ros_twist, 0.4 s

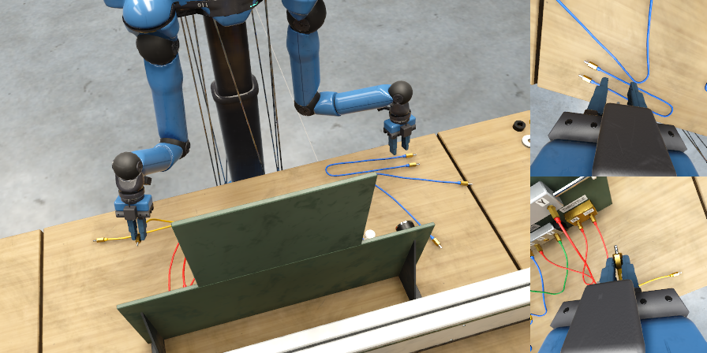R 459 -400 252, 43 -15 -89, -27 -96 3, 15. L 297 491 133, 26 5 -97, 18 -98 0, 37. Base. Camera 1206 -140 1473, -57 10 -82, 24 97 -6

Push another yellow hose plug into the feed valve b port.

right_twist: {linear: {x: 0.010, y: 0.254, z: -0.009}, angular: {x: 0.03, y: -0.01, z: 0.46}}
right_gripper: {position: 0.000}
left_twist: {linear: {x: 0.000, y: 0.000, z: 0.000}, angular: {x: 0.00, y: 0.00, z: 0.00}}
left_gripper: {position: 0.037}
cmd_vel: {linear: {x: 0.000, y: 0.000}, angular: {z: 0.000}}
